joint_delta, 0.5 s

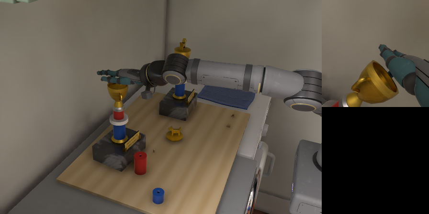R joints -51 55 -59 57 15 29 33, 707 193 232, 43 -7 -90, 89 -15 43, 0, tips 47 88 62, 23 121 81, -1 73 104. Torso joints 535. Base. Camera 281 936 702, 31 -80 -52, -92 -39 4

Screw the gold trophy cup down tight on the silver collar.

R572437583450540551413501i500500500m499500500 B500500500
